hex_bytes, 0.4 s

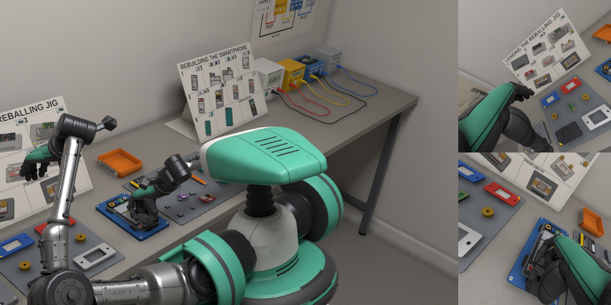R -124 1035 1324, 0 97 -23, -76 15 63, 6, tips 18 32 106, 18 62 108, 6 45 64, -10 42 58, -22 41 52. L -305 774 1101, 0 100 0, 76 0 -65, 96, tips 15 12 123, 21 -106 124, 4 -106 125, -13 -107 122, -28 -104 102. Base. Camera 1055, 6 50 86, 99 -12 0

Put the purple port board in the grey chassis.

7547E967587E766476E227F97C17FD7FA8457FF8007F98557F77FA82C7FD7EA838800800800800800800000800800800800800800800800800800800800800800800800800800
